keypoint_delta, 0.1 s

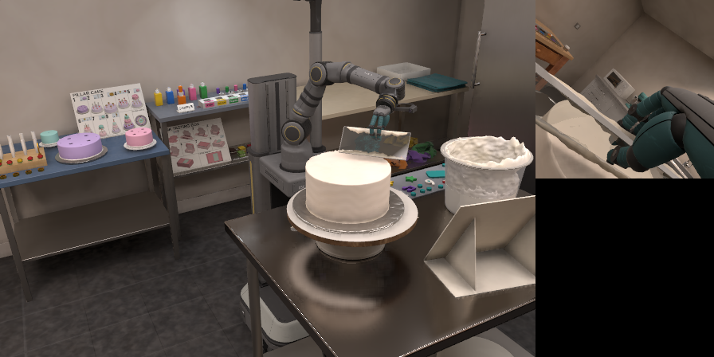R 316 565 1501, -26 85 -47, -48 -53 -70, 0, tips 8 26 105, 18 37 99, 3 40 101. Base. Camera 895, -2 42 91, 100 4 0

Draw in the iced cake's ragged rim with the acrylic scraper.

R538489539532506503543513505t503516496i498494496m501495497 B500500500
